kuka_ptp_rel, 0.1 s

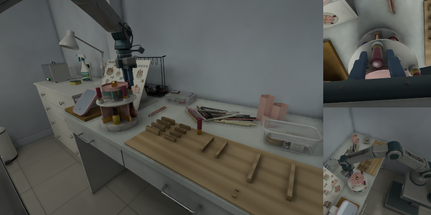R joints -20 51 2 67 -2 62 -146, 666 227 183, 1 0 -100, -21 -98 0, 34. Torso joints 512. Base. Camera 177 -368 349, 72 59 -37, 61 -79 -7

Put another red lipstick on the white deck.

PTP_REL {A1 -0.01, A2 0.07, A3 0.00, A4 -0.09, A5 0.00, A6 0.04, A7 0.00}
GRIP(37.5)
